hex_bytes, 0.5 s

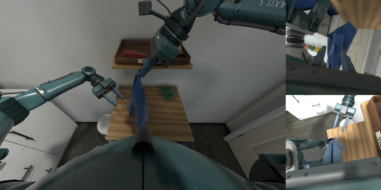R 0 183 267, -55 84 0, 1 1 100, 2. L -123 375 300, 75 39 -54, 58 1 81, 40. Base. Head 0 48. Camera 597, 0 74 67, 100 0 0

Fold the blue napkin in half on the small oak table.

800800800800800800F9479F7FF9E68A87FD847A98800800800800800
